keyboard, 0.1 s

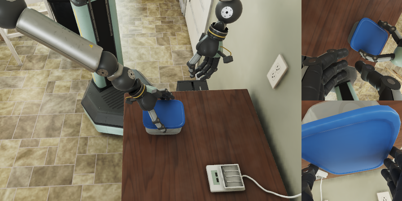R 53 734 491, 61 79 -2, 13 -8 99, 120, tips 0 -71 145, 23 71 145, 0 66 147, -23 63 147. L 163 607 571, -29 93 -22, -86 -35 -36, 12, tips 0 15 144, 23 -15 146, 0 -15 146, -23 -15 146. Camera 813, 0 80 60, 100 0 0

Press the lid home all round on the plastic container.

R> x15 L> a12 f18 s13 k2 e2 j2 x6 thumb 0 -6 -3 index 0 3 -1 middle 0 3 -1 ring 0 3 -1
